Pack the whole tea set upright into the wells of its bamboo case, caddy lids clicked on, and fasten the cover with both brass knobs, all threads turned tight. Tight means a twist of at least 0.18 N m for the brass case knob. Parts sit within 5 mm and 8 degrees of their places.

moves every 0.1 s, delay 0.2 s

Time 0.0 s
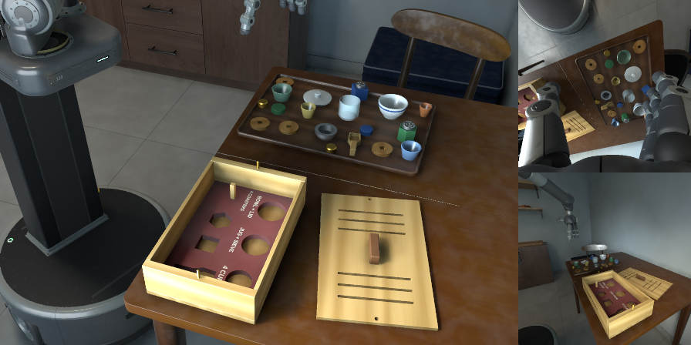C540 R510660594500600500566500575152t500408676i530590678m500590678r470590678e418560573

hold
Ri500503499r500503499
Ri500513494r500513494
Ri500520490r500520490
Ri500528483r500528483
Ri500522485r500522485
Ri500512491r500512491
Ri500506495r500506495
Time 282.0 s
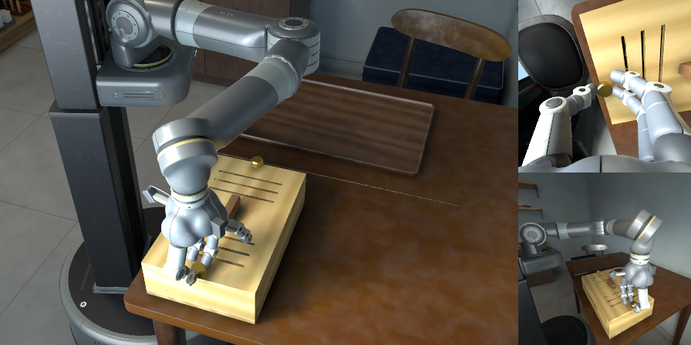C540 R477706424501600502557498582023t500476676i530519677m500522679r470608669e520639510

Rt500500501i500499500m500500501r500498501
Rt500498500i500501500m500502500
Rt500497500i500503500m500503500
Rt500496499i500505500m500504499
Rt500493499i500509500m500506499r500506496
Rr500510493
Rt500496500m500503500r500511492
Ri500503501m500501500r500509493
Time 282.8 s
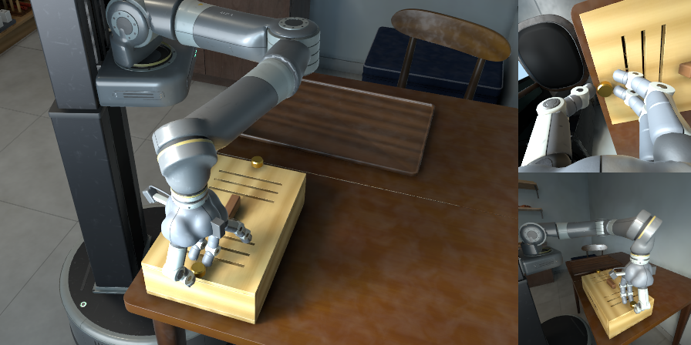C540 R477706424501600502557498582032t500472676i530524677m500527679r470609668e520639510

R500499500500499500500r500507494
R500498501500484500500r500505496
R499498501499462500500
R500497501499449500500r500502499
R500495500500446500500e496470502
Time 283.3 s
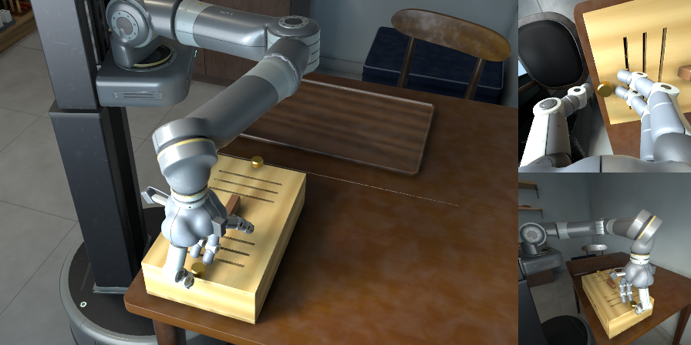C540 R477706424501600502548498587039t500468676i530530678m500530678r470623658e520638510

R501496500500446500500e494471500
R500499500500446500500e494471502
R500499500500447500500
R500499500500447500500
R500499500500446500500
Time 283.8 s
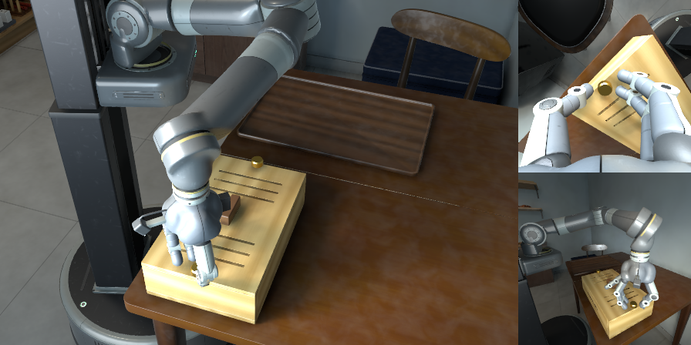C540 R477704424499600502451498587039t500468676i530530678m500530678r470625657e518621511

R500500501500446500500e490474502
R500500501499446500500
R500500501500447500500
R500499501500447500500
R500499500500446500500
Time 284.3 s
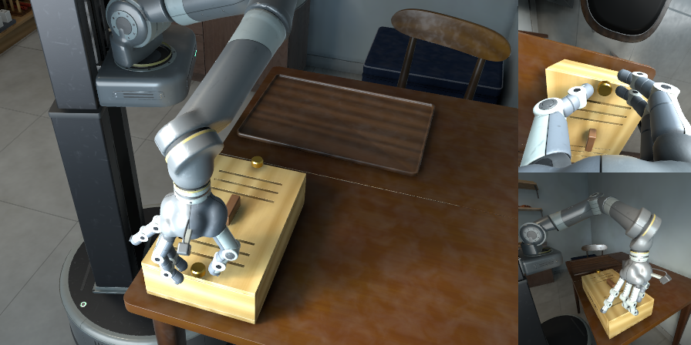C540 R477704424498600500400498502039t500468676i530530678m500530678r470625657e512605512

R500499500500446500500
R500500500500447500500e480478497
R500500501500447500500
R500500501500446500500
R499499500500446500500
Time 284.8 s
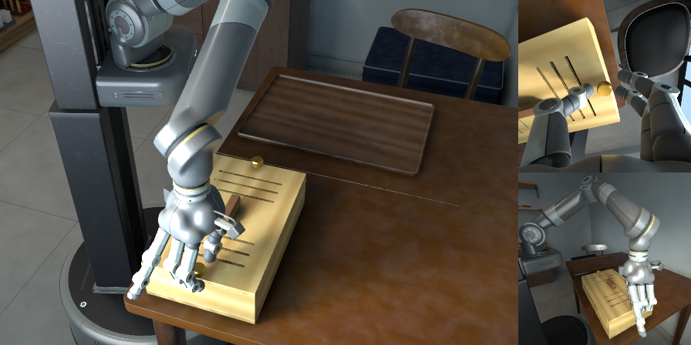C540 R477704424499600499447499415039t500468676i530530678m500530678r470625657e500590510

R499499500500447500500e477483494
R500499500500447500500
R500500500500447500500
R499500500500446500500
R499500500500446500500
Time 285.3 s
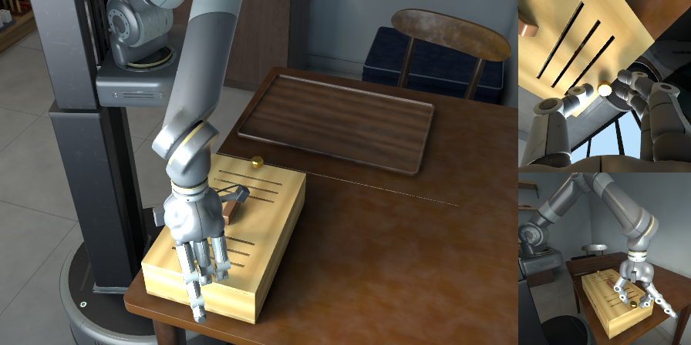C540 R477704424501600499546498411039t500468676i530530678m500530678r470625657e487579506

R500499500500447500500e480493493
R500499499500447500500
R500500499500446500500
R500500500500446500500
R500501500500447500500
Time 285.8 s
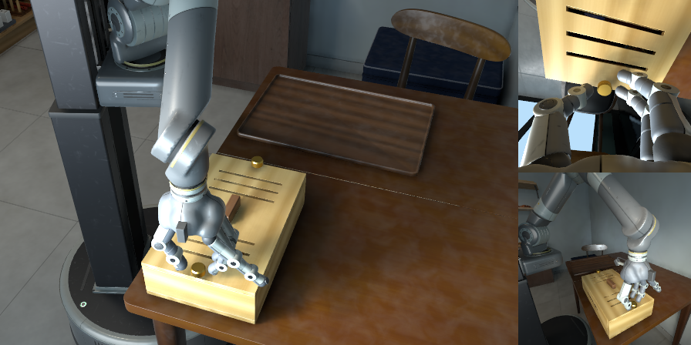C540 R476704424501600500600499494039t500468676i530530678m500530678r470625657e474574502

R500503500500447500500
R500504500501446500500e486500492
R500504500501447500500e487501493
R501503500500463500500
R500501500500485500500
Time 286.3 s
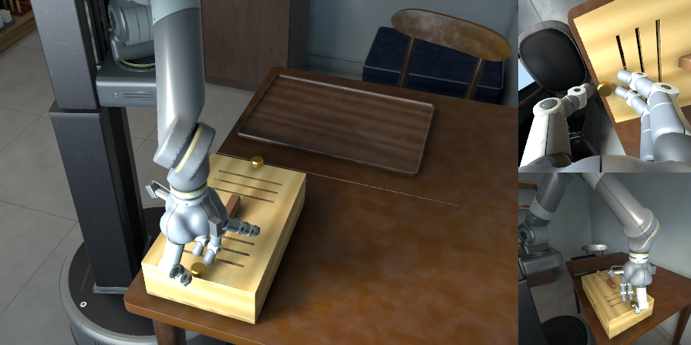C540 R476705424501600501556498583039t500468676i530530678m500530678r470625657e464572498

hold
hold
Rt500502500i500498500m500498500
Rt500505500i500494500m500494500
hold
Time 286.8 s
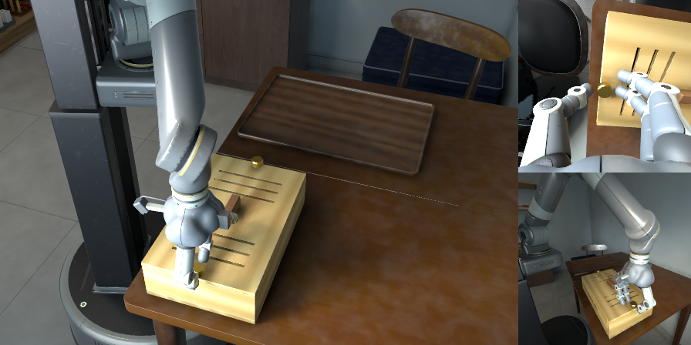C540 R476706424500600502525498597039t500468676i530530678m500530678r470625657e461573496

Rt500505500i500494500m500494500
Rt500505500i500496500m500496500
Rt500502499i500498499m500498499
Rt500505498i500496498m500495498r500497502
Rt500508497i500494497m500493497r500493506
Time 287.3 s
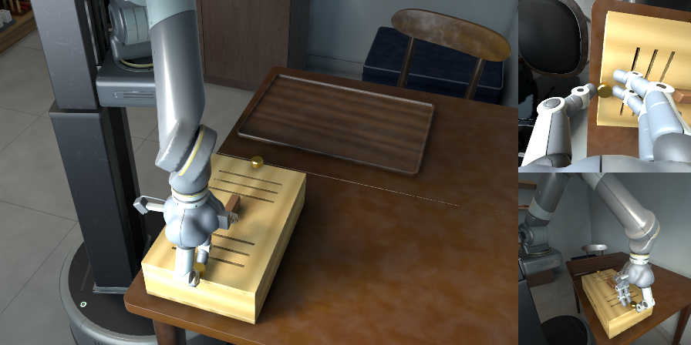C540 R476706424500600502526498597026t500474676i530522678m500524679r470625657e461573496

Rt500509497i500494498m500492497r500492506
R500499500500516500500i500495499m500491498r500492506
R500499500500539500500r500492506
R500499501499551500500i500498500r500492505
R500499501499554500500t500508498i500498500m500490497r500492505
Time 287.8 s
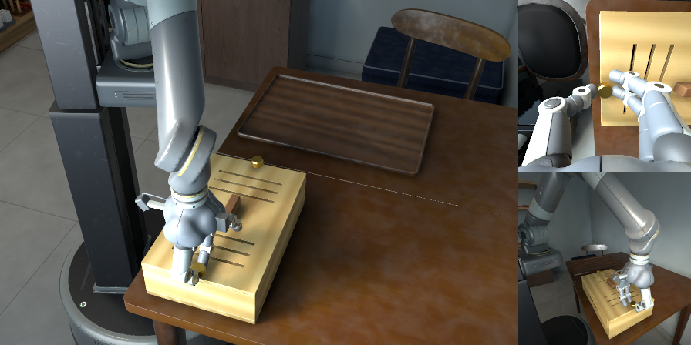C540 R476706424500600502543498590023t500477675i530516676m500523678r470615664e462573497

R500499501500554500500r500492505e520503507
R500500501500554500500r500492505
R501500500500554500500t500507498m500491497r500492505
R501499500500554500500t500505499i500502501m500493498r500492504
R501500500500554500500t500504499i500503501m500494498e524507508
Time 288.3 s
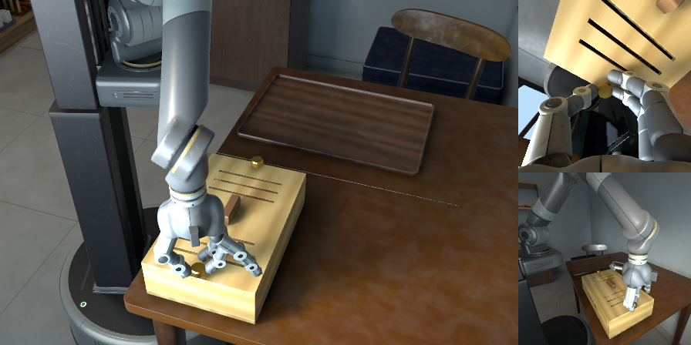C540 R476706424502600500600498510022t500477675i530513675m500523678r470603672e472574500

R501500500500554500500t500503500i500504502m500495499
R500500500500553500500t500502499i500504501m500496499r500502499
R500500500500553500500r500506497
R500500500500554501500t500502499m500497499r500510495e527515509
R501500501500554501500r500511494
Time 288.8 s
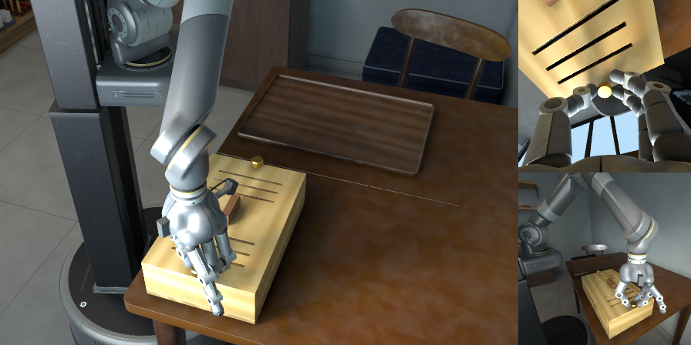C540 R476706424501600499559498420024t500476676i530518677m500522678r470598675e484578504

R501500500500554500500t500504499i500499500m500495499r500507496
R500500500500554500500t500506498i500498499m500494498r500498501
R500500500500554500500i500497499m500493498r500495503e526523507
R500500500499554500500m500494498r500493504
R500500500499554500500i500499500r500493504
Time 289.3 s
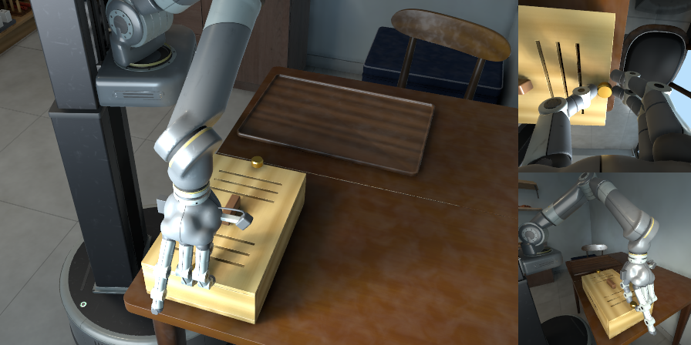C540 R477706424499600499461499408023t500476675i530517677m500522678r470607670e497588508

R499500500500554500500t500505499r500494503
R500500500500553500500t500504499i500501500e519528502
R500500500500553500500r500497501
R499500500500554500500i500501501m500495499r500499500
R499500500500554500500t500503499r500502499e514530501
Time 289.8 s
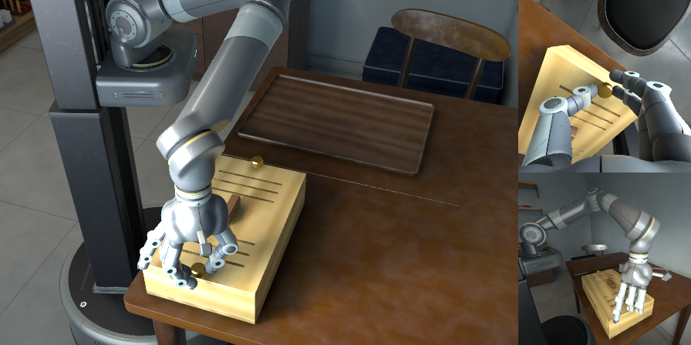C540 R477706424498600500401498487023t500476675i530516676m500523678r470598675e510602511

R500500500500554500500r500504498
R500500500500554500500t500502499i500501500r500505498
R499500500500554500500t500502500m500496499r500506497
R499500500500553500500t500501500i500502500m500497499r500508496e508530499
R500500500500553500500r500508495
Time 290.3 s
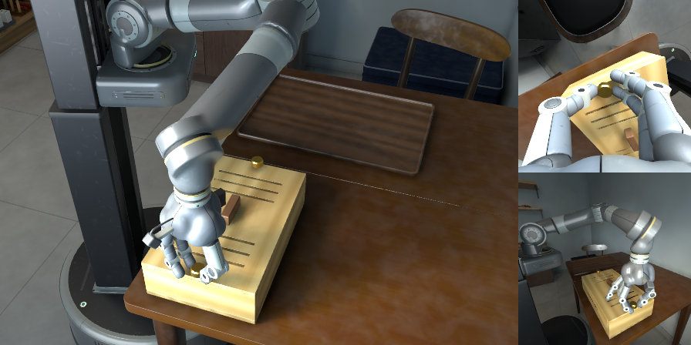C540 R476706424499600501439498579024t500476675i530518677m500523679r470602673e517618512

R500500500500554500500r500508495
R500500500500554499500r500507495
R500500500500553499500t500502499m500496499e503531499
R499500500500537500500t500503499i500499500r500501499
R499500500500515500500r500499501
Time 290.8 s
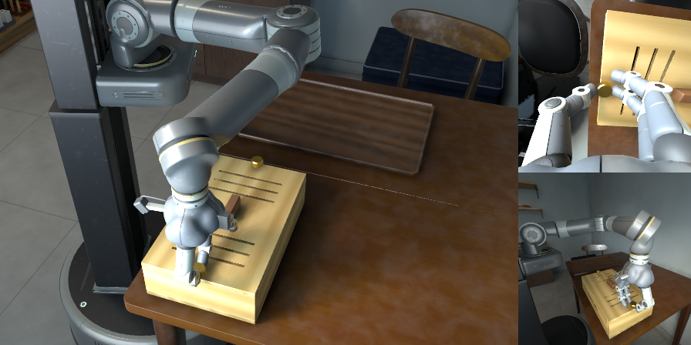C540 R477706424501600502536498593024t500475676i530519677m500523679r470613666e520634511

Rr500497502
R500500500500500500500r500496503
R500500500r500497502
hold
Rt500501500m500498500r500500499
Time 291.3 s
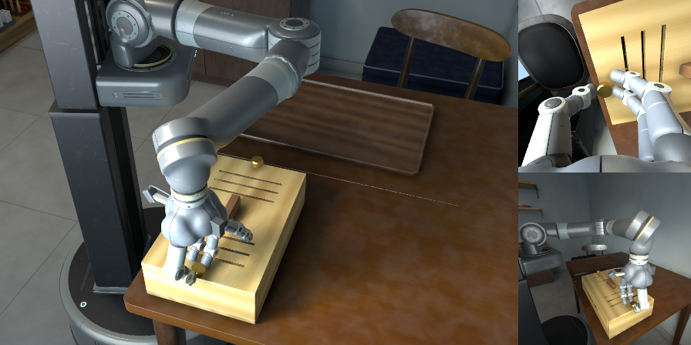C540 R476706424501600501557498582024t500475676i530518677m500523679r470611668e521640511

Rt500499500m500501500r500501499
Rt500498500i500502500m500502500r500502499
Rt500497500i500504500m500503500
Rt500496500i500505500m500504500
Rt500494500i500509500m500506499r500504497
Rt500496500r500508494
Rt500497500i500506501r500510492
Rm500501500r500508493
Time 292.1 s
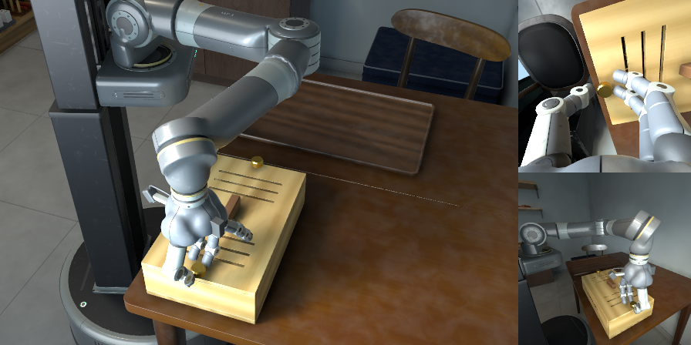C540 R476706424501600501557498582033t500471676i530524677m500527679r470612667e521640511

R500500500500499500500r500505495
R500499500500483500500r500503497
R500497500500462500500r500502498
R500495500500449500500
R500495500500446500500
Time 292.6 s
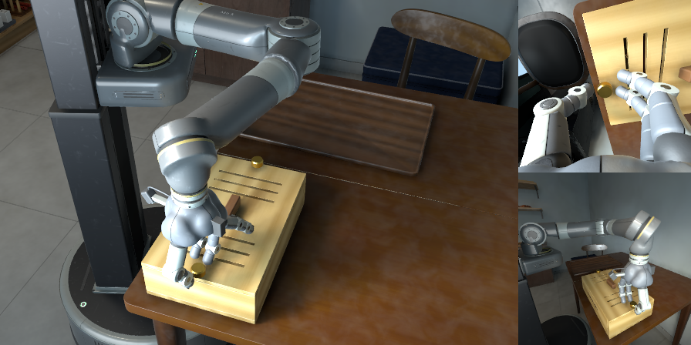C540 R476706424501600501548498588039t500468676i530529678m500530678r470623658e521638511

R501497500500446500500r500501500e495470502
R500499501500446500500
R500499501500447500500
R500499500500446501500
R500499500499446501500e491474502
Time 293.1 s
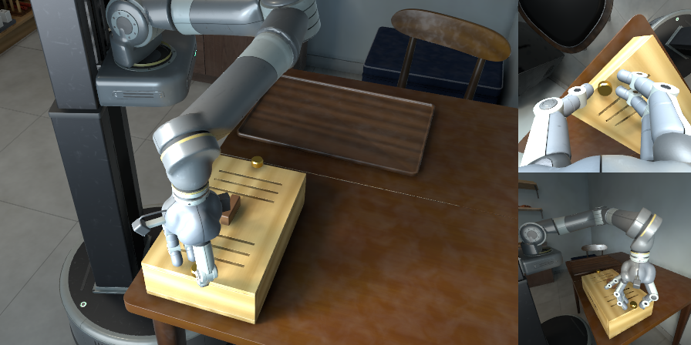C540 R476705424500600502451498587039t500468676i530529678m500530678r470625656e518620511

R501500501500446500500
R500500501500447500500
R500499500500447500500
R500499501500447500500e483473499
R500500501500446500500
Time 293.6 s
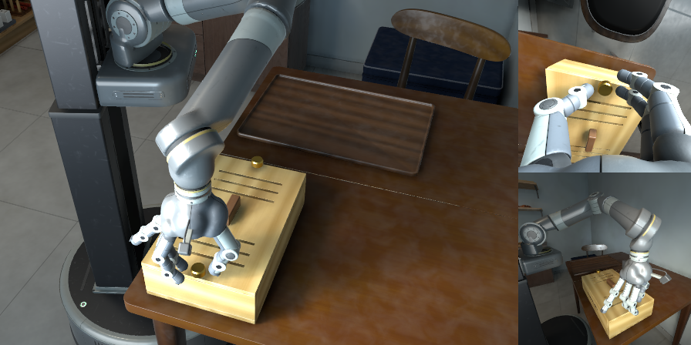C540 R476704424498600500400498502039t500468676i530529678m500530678r470625657e511604511

R499500500500446500500
R499499500500446500500
R500499500500446500500e479479496
R500500500500447500500
R500500500500447500500
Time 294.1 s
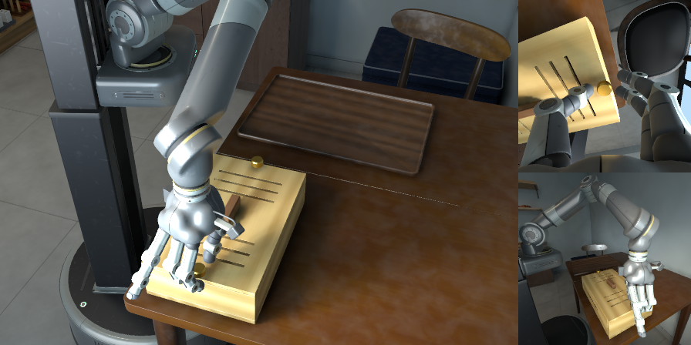C540 R476704424499600499447498415039t500468676i530529678m500530678r470625657e500589509

R500499500500446500500
R500499501500446500500
R500500500500447500500
R499500500500447500500e479490493
R499500500500446500500
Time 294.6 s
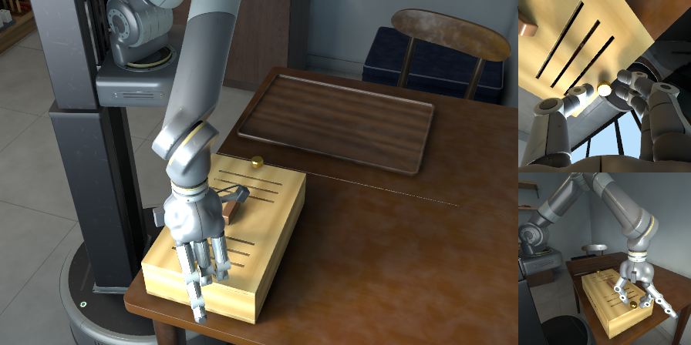C540 R477704424501600498546498411039t500468676i530529678m500530678r470625657e486579506

R500500500500446500500
R500499500500447500500
R500499499500447500500
R500500500500446500500
R500501500500446500500
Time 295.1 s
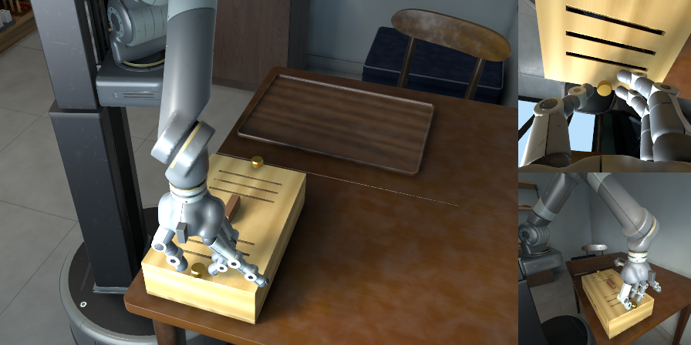C540 R476704424502600500600498494039t500468676i530529678m500530678r470625657e474574502

R500503500500447500500e486499493
R500504500500447500500
R500504500500447500500
R500502500500463500500
R500501500500485500500
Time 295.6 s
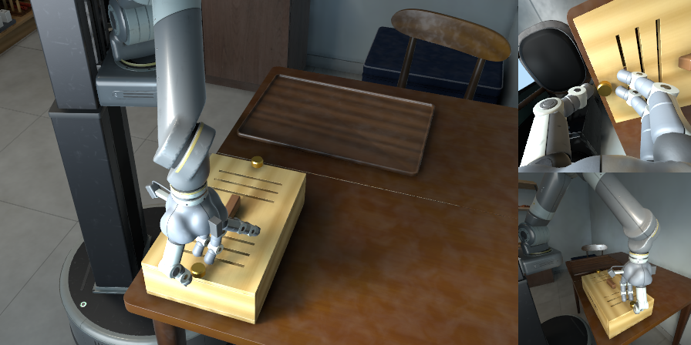C540 R476705424501600501556499583039t500468676i530529678m500530678r470625657e464572498

hold
hold
Rt500502500i500498500m500498500
Rt500505500i500494500m500495500
hold
Rt500505500i500494500m500495500
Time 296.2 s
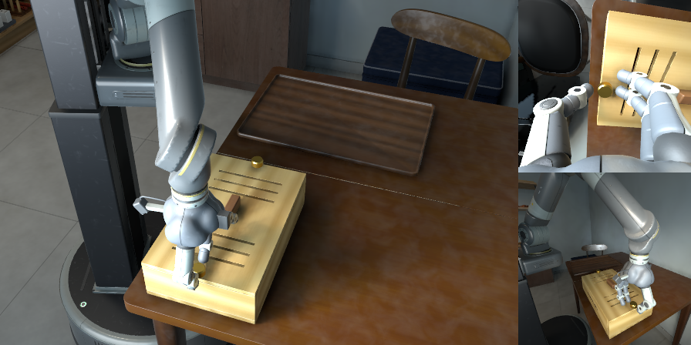C540 R476706424500600501525499597038t500468676i530529678m500530678r470625657e461572496

Rt500505500m500495500
Rt500503499i500497499m500498499r500499501
Rt500506498i500495498m500495498r500496503
R500500500500516500500t500509497i500492498m500493498r500492507
R500500500500539500500t500509497i500493498m500492498r500493506
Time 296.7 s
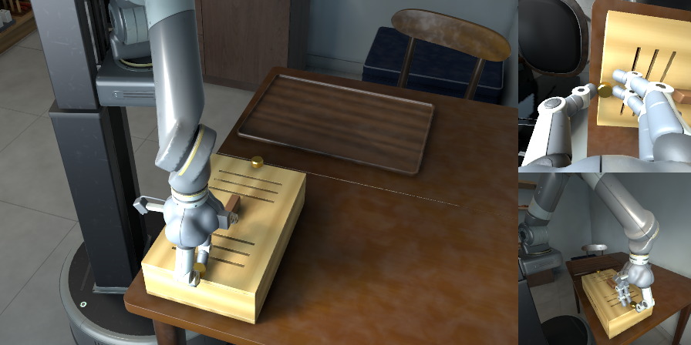C540 R476706424500600501526499597026t500475676i530522678m500524678r470625657e461572496

R500499501500551500500m500491498r500492506
R500499501500554500500t500508498r500492506e520503507
R500500501500554500500t500507498m500492498r500492506
R501499501500554500500t500506498i500500501m500493498r500492505
R501499501500554500500t500505499i500502501m500495499
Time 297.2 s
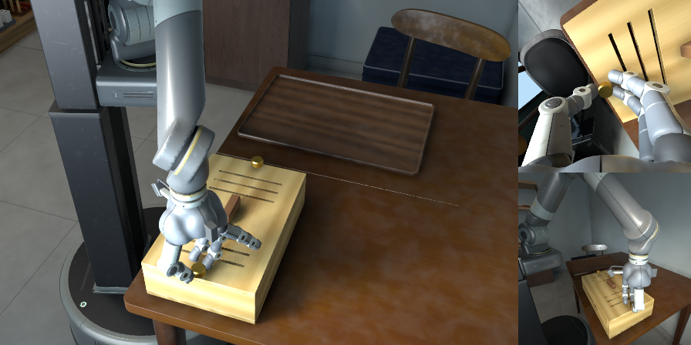C540 R476706424501600501582498558023t500477675i530514676m500523678r470614666e467573498

R501500501500554500500t500503499r500497502
R501500500500554500500t500502499i500503501m500497499r500497502e524508508
R501500500500554500500t500502499i500503501r500499500
R501500500500553500500t500502500i500503501r500504497
R500500500500553500500t500503499r500505496
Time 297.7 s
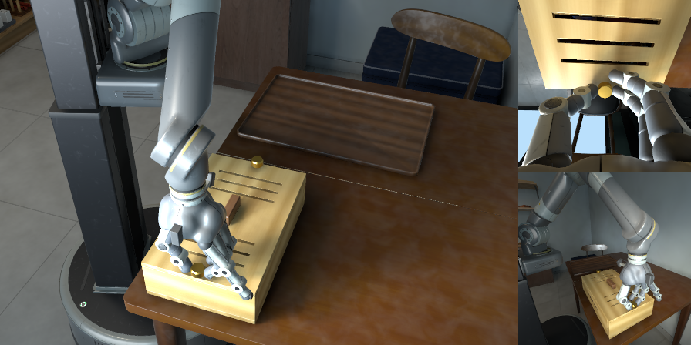C540 R476706424502600499591498459024t500476676i530516677m500523678r470606671e478576502

R500500500500554500500t500505499i500499500m500496499r500502499
R501500500500554500500r500497502e528517509
R501500500500554500500r500495503
R501500500500554501500t500504499i500501500m500497499r500497501
R500500500500554500500t500503499
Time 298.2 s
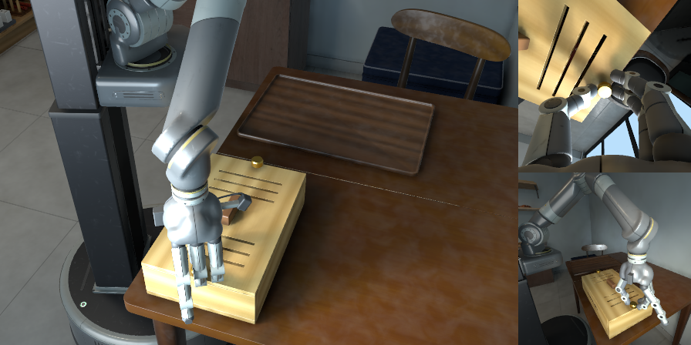C540 R476706424501600498511498401024t500476676i530517677m500523678r470608670e492583507

R500500499500554500500t500502499m500498499r500504498
R500500499500554500500i500501500r500507496e523526505
R500500499500554500500r500508495
R500500500500553500500t500504499i500499500m500497499r500504497
R499500500500553500500t500506498i500498499m500494498r500497501
